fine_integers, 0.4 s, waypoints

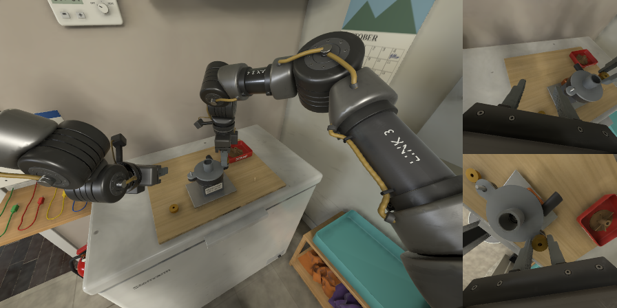R 611 -82 141, 0 0 -100, 97 -24 0, 29. L 555 143 179, 77 -19 -61, -24 -97 0, 56. Base. Camera 135 -16 549, 77 -15 -62, -19 -98 0
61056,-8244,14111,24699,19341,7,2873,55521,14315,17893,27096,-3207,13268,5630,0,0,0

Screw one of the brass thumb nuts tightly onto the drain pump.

61075,-8234,14099,30930,5288,-15,89,55517,14324,17888,27095,-3205,13270,5630,0,0,-1
